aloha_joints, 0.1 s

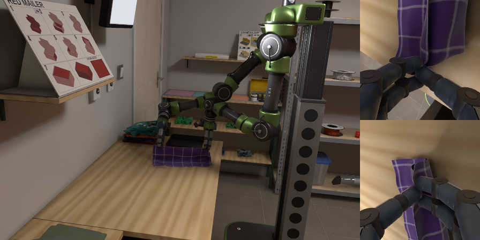R joints -17 36 41 74 -77 75, 622 124 75, 0 53 -85, 17 -83 -53, 0, tips 0 -7 145, 12 4 146, -12 3 146. L joints -37 -4 110 2 -96 136, 373 74 75, -1 53 -85, 18 -83 -53, 0, tips 0 3 145, 12 -6 147, -12 -1 145. Torso joints 659. Base. Camera 245 1743 678, 16 -95 -27, -98 -18 4
[-0.640, -0.078, 1.927, 0.033, -1.682, 2.372, 0.00, 0.000, 0.003, 0.145, 0.012, -0.006, 0.147, -0.012, -0.001, 0.145, -0.292, 0.630, 0.720, 1.294, -1.340, 1.317, 0.00, 0.000, -0.007, 0.145, 0.012, 0.004, 0.146, -0.012, 0.003, 0.146, 0.659, 0.000, 0.000, 0.000]

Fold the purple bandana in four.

[-0.628, -0.086, 1.954, 0.048, -1.689, 2.365, 0.00, 0.000, -0.017, 0.132, 0.012, 0.013, 0.137, -0.012, 0.012, 0.137, -0.297, 0.619, 0.765, 1.269, -1.337, 1.366, 0.00, 0.000, 0.014, 0.133, 0.012, -0.012, 0.138, -0.012, -0.013, 0.138, 0.659, 0.000, 0.000, 0.000]
